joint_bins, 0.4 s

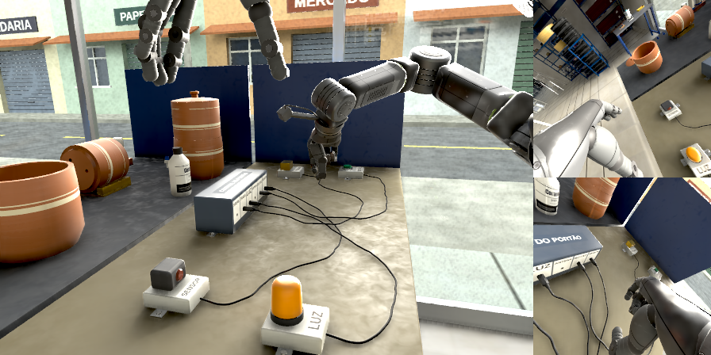R joints 146 50 -126 108 81 -99 124, 534 -350 99, 0 0 -100, 26 -97 0, 33, tips 15 14 109, 15 80 111, 7 43 74, -10 41 66, -21 40 59. L joints 144 38 -82 82 89 -97 44, 578 200 357, 0 0 -100, -100 0 0, 96, tips 15 12 123, 21 -106 124, 4 -106 125, -13 -107 122, -28 -104 102. Torso joints 104. Base. Camera 448 569 351, 22 -94 -26, -98 -22 -3

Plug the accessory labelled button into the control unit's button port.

done
